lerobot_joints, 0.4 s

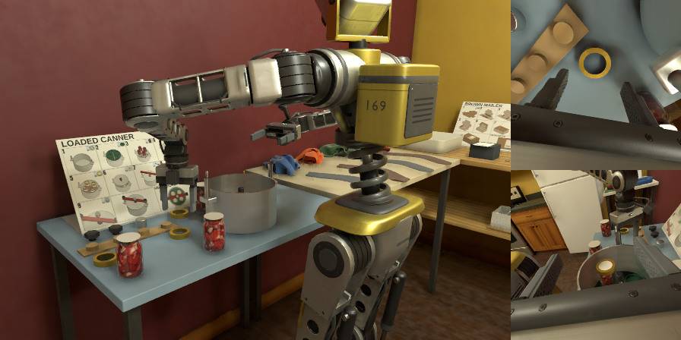R joints 58 53 -80 97 -21 55 -101, 392 -63 260, -17 98 -13, 98 18 0, 99. L joints 77 49 -101 95 79 -70 -6, 445 243 91, 0 0 -100, -82 -57 0, 74. Torso joints 482. Base. Camera -482 821 469, 70 -67 -24, -69 -73 0
{"right_j1.pos": 58.5, "right_j2.pos": 53.3, "right_j3.pos": -79.8, "right_j4.pos": 97.4, "right_j5.pos": -20.5, "right_j6.pos": 54.7, "right_j7.pos": -100.7, "right_grip.pos": 90, "left_j1.pos": 76.7, "left_j2.pos": 48.7, "left_j3.pos": -101.3, "left_j4.pos": 94.9, "left_j5.pos": 79.0, "left_j6.pos": -70.0, "left_j7.pos": -6.1, "left_grip.pos": 67, "t1.pos": 481.6, "forward.pos": 0.0, "left.pos": 0.0, "turn_left.pos": 0.0}

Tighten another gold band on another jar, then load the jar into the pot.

{"right_j1.pos": 58.4, "right_j2.pos": 53.3, "right_j3.pos": -79.8, "right_j4.pos": 97.3, "right_j5.pos": -20.5, "right_j6.pos": 54.8, "right_j7.pos": -100.8, "right_grip.pos": 90, "left_j1.pos": 72.8, "left_j2.pos": 47.1, "left_j3.pos": -101.8, "left_j4.pos": 91.2, "left_j5.pos": 76.9, "left_j6.pos": -66.0, "left_j7.pos": -2.6, "left_grip.pos": 67, "t1.pos": 481.8, "forward.pos": 0.0, "left.pos": 0.0, "turn_left.pos": 0.0}
